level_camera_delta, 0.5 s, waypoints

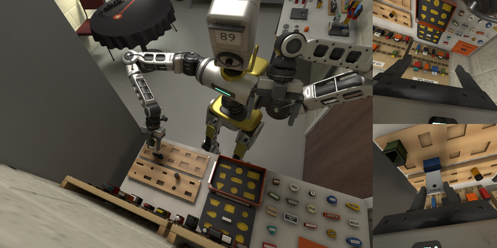R -283 839 405, -19 87 -46, 93 0 -37, 43. L 193 502 318, -15 85 -51, 96 0 -29, 110. Base. Camera 969, -11 84 53, 99 13 0

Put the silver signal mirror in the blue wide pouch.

R500522500500500500494 L500500500 B500500500
